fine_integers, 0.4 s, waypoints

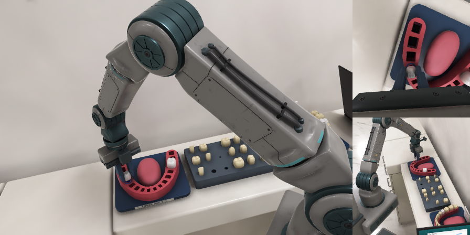R 603 17 73, 0 0 -100, -29 -96 0, 21. Base. Camera 78 379 627, 54 -66 -52, -81 -58 -11
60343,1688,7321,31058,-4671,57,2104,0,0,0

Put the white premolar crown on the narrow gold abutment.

60376,1707,6066,31041,-4654,78,27,-8,-1,-8
